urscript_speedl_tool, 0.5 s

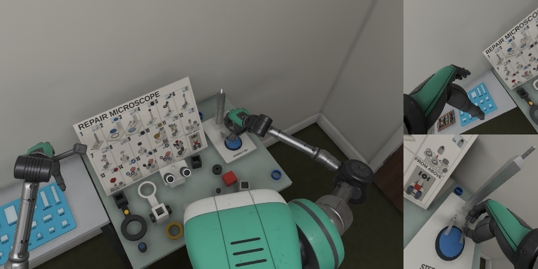R 140 1187 795, -8 99 13, -50 -15 85, 17, tips 15 32 123, 24 64 126, 7 64 125, -9 41 65, -22 39 59. L -379 887 455, 0 100 0, 48 0 -88, 96, tips 15 12 123, 21 -106 124, 4 -106 125, -13 -107 122, -28 -104 102. Base. Camera 1229, 2 84 54, 100 -2 0

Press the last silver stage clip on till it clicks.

speedl(in_tool([0.001, 0.008, -0.046, 0.00, 0.00, 0.00]), a=5) # right
rq_move(200) # right
set_thumb([0.000, -0.002, 0.001]) # right
set_index([0.000, 0.000, 0.000]) # right
set_middle([0.000, 0.000, 0.000]) # right
set_ring([0.000, 0.000, 0.000]) # right
set_little([0.000, 0.000, 0.000]) # right
speedl(in_tool([0.000, 0.000, 0.000, 0.00, 0.00, 0.00]), a=5) # left
rq_move(0) # left
set_thumb([0.000, 0.000, 0.000]) # left
set_index([0.000, 0.000, 0.000]) # left
set_middle([0.000, 0.000, 0.000]) # left
set_ring([0.000, 0.000, 0.000]) # left
set_little([0.000, 0.000, 0.000]) # left
set_base([0.000, 0.000, 0.000])
